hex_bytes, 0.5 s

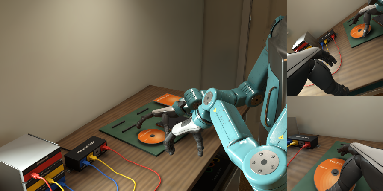R 11 640 1106, -44 76 -47, -78 -8 62, 96, tips 15 -26 115, 21 119 116, 4 120 117. L 118 563 853, 8 100 6, 94 -5 -33, 76, tips 15 -1 124, 21 -92 126, 4 -93 125. Base. Camera 678, -1 39 92, 100 3 0

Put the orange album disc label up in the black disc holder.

7AD7F186A8008008000008068198118017F080B800800800800800800800800800354800800800800800800800800800800800800
